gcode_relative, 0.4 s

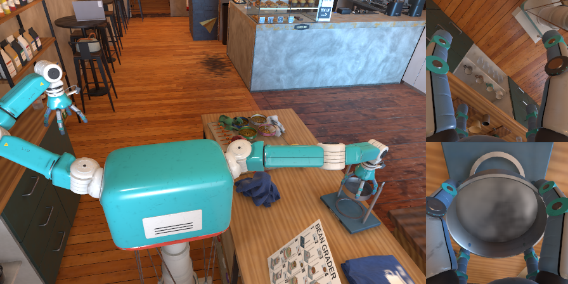R 14 -837 173, 1 1 -100, -78 62 0, 112, tips 0 -63 124, 62 0 124, 0 62 124, -63 0 124. L 333 373 462, 0 0 -100, 0 -100 0, 126, tips 0 73 123, 73 0 123, 0 -73 123, -73 0 123. Base. Camera -729 12 1073, 79 -18 -59, -21 -98 2

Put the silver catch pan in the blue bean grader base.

T1 G91 G1 X0.0 Y-7.6 Z-35.3 A0.0 B0.0 C0.0 S97.4
